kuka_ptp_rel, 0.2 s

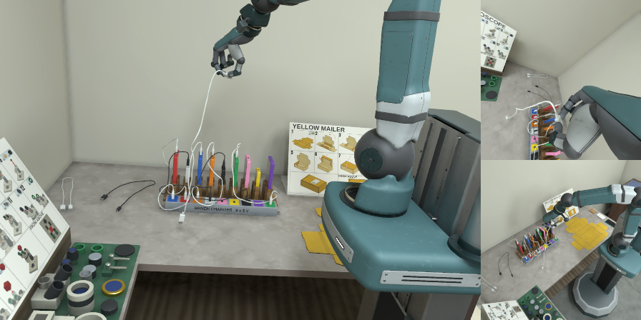R joints 50 -3 109 40 -10, 370 -358 513, -10 -3 -99, 74 -68 -6, 2, tips 19 33 107, 19 57 108, 7 45 63. Torso joints 767. Base. Camera 425 738 707, -10 -93 -37, -99 6 10

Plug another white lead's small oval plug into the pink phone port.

PTP_REL {A1 0.41, A2 -0.49, A3 0.41, A4 0.08, A5 -0.16}
GRIP(0.4)
SET_thumb({thumb_x 0.0, thumb_y -1.0, thumb_z 0.5})
